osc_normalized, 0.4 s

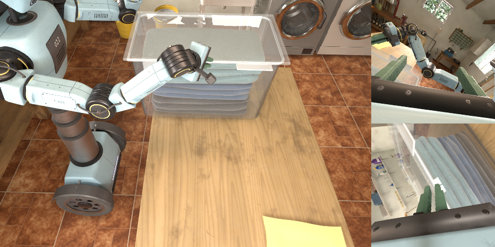R 677 -133 1176, 48 70 -54, -32 -43 -84, 10. L 409 59 1338, 7 -100 -7, -94 -9 34, 110. Camera 610 -854 1732, -1 63 -78, 100 2 1

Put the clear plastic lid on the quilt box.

[-0.005, 0.043, 0.000, 0.000, 0.000, 0.000, 0.82, 0.000, 0.000, 0.000, 0.000, 0.000, 0.000, -1.00]
